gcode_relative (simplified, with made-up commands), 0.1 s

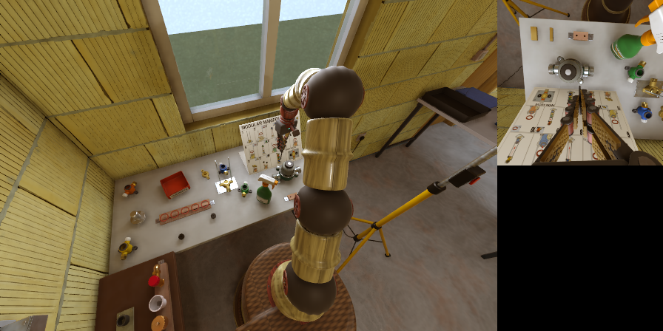R 606 -258 229, 0 -1 -100, -8 100 -1, 4. Base. Camera 49 161 941, 57 -23 -79, -38 -93 0

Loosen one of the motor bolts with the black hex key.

G91 G1 X0.1 Y0.4 Z-9.5 A0.1 B0.2 C-0.4 S0.0
